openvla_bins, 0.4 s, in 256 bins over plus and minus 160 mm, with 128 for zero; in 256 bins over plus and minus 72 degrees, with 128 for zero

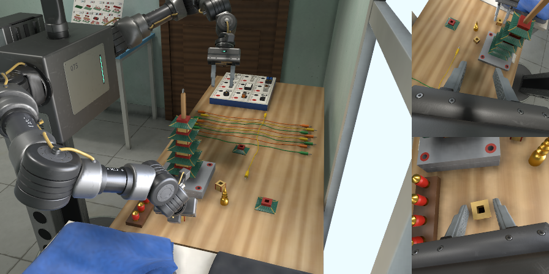R -75 220 1077, 7 35 93, 99 6 -9, 47. L 56 -183 1244, -7 99 -15, -99 -6 9, 51. Base. Camera 762, 1 -86 -51

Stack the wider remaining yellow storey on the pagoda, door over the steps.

128 128 128 128 128 128 22 128 128 128 128 128 128 118 128 128 128
